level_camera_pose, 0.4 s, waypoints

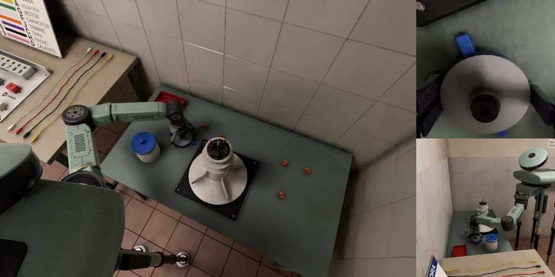R -162 1027 555, 0 100 0, -72 0 -70, 105. Base. Camera 1029, -3 88 47, 100 3 0
R460757389500600500428500430105 B500500500

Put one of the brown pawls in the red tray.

R460755389500600500428500430112
